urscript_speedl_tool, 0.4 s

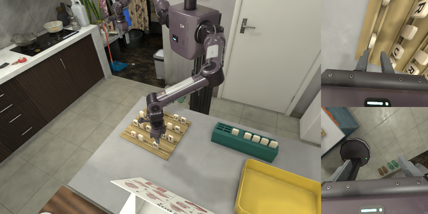R -301 553 1316, 0 100 0, -55 0 84, 110. L -65 851 625, 0 100 0, 31 0 95, 28. Base. Camera 943, -5 69 72, 100 6 0

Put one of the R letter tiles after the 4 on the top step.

speedl(in_tool([-0.001, 0.001, 0.000, 0.00, 0.00, 0.00]), a=5) # right
rq_move(0) # right
speedl(in_tool([0.044, -0.018, 0.023, -0.01, 0.01, 0.51]), a=5) # left
rq_move(191) # left
set_base([0.000, 0.000, 0.000])
